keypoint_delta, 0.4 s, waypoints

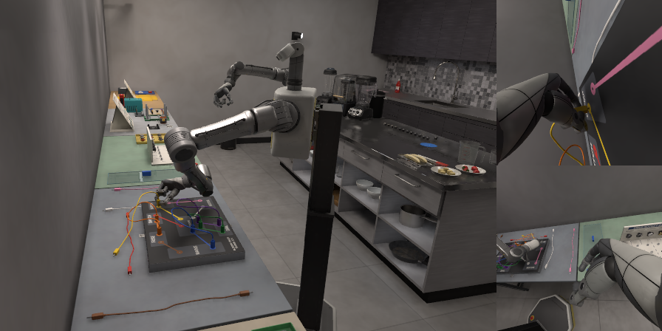R -116 354 2096, 30 73 -61, -95 31 -10, 14, tips 16 29 122, 18 72 124, 7 47 81, -11 44 71. L -372 703 1524, -55 60 -58, 75 6 -66, 0, tips 18 -40 122, 19 -64 123, 7 -49 66, -11 -47 59. Base. Camera 759, 1 32 95, 100 -4 0

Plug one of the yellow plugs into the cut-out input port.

R499500500504499500496502499t500500500i500501500m500500500r500501500 L499513496503501497496501503t505469483i506529481m500500501r501500501 B500500500
